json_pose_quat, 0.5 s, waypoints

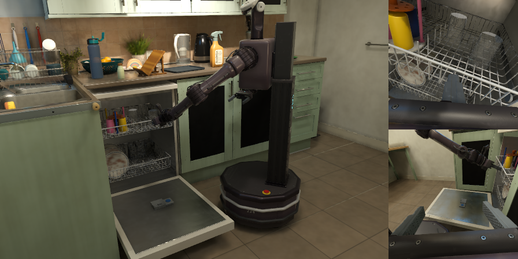R 224 -210 707, 33 91 -26, 94 -35 0, 110. L 700 131 608, 81 -40 -43, -39 -91 12, 0. Base. Camera -325 1782 1219, 38 -86 -33, -92 -39 -3
{"right": {"position": [0.224, -0.210, 0.707], "rotation": [0.347, -0.652, -0.454, -0.498], "gripper": 0.110}, "left": {"position": [0.700, 0.131, 0.608], "rotation": [0.156, 0.836, -0.135, 0.509], "gripper": 0.000}, "base": [0.000, 0.000, 0.000]}

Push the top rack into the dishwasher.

{"right": {"position": [0.224, -0.211, 0.707]}, "left": {"position": [0.758, 0.082, 0.609], "rotation": [0.084, 0.832, -0.091, 0.541]}}
